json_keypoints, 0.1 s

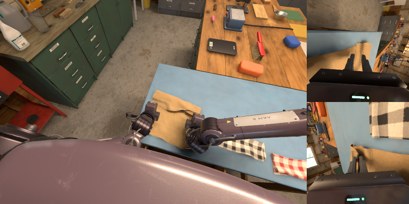R 439 -116 918, 80 -4 -60, -60 2 -80, 9. L 441 100 919, 80 -4 -60, 60 -2 80, 22. Base. Camera 121 19 1518, 50 14 -86, 27 -96 0
{"right": {"points": [342.9, -111.3, 990.1, 447.6, -116.7, 930.0, 430.2, -116.0, 906.6]}, "left": {"points": [344.8, 104.8, 990.6, 453.4, 99.9, 935.6, 428.0, 100.7, 901.6]}, "base": [0.0, 0.0, 0.000]}

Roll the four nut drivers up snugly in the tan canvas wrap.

{"right": {"points": [334.2, -110.1, 1003.3, 440.5, -116.3, 942.8, 408.5, -114.6, 906.0]}, "left": {"points": [335.9, 104.0, 1003.6, 442.1, 98.5, 943.0, 410.0, 100.0, 906.2]}, "base": [-0.2, 0.0, 0.000]}
